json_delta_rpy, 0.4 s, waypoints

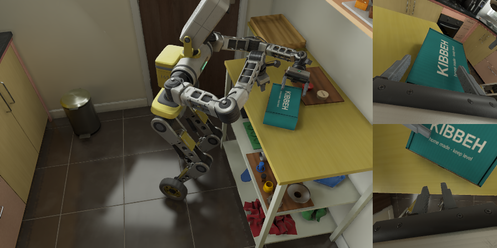R 402 5 152, 17 31 -93, 65 -75 -14, 27. L 557 100 93, 0 -94 -34, -98 -7 18, 99. Base. Camera 491 -1145 1043, -28 64 -72, 93 36 -4

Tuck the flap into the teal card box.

{"right": {"position": {"x": -4.3, "y": -52.3, "z": 20.7}, "rotation": {"roll": -4.2, "pitch": -5.3, "yaw": 12.1}, "grip": 0.43}, "left": {"position": {"x": 7.2, "y": 42.2, "z": 65.6}, "rotation": {"roll": 0.1, "pitch": -0.3, "yaw": 0.0}}, "base": {"forward": 0.0, "left": -0.1, "turn_left": 0.0}}
